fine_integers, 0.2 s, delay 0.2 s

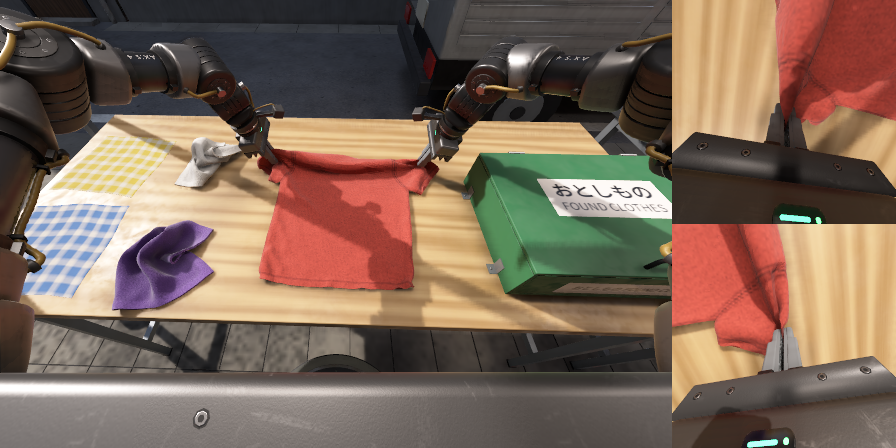R 683 -247 844, 21 20 -96, 98 -4 21, 3. L 697 180 843, 19 -27 -95, -98 3 -20, 3. Base. Head 0 54. Camera 123 0 1319, 58 0 -81, 0 -100 0
68330,-24693,84386,22173,21730,4647,267,69653,18013,84284,20899,-22246,5079,323,0,0,0,-7,9510

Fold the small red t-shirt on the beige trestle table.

68441,-24547,84132,22170,21725,4649,510,69762,17868,84025,20899,-22248,5083,550,0,0,-2,-7,9744
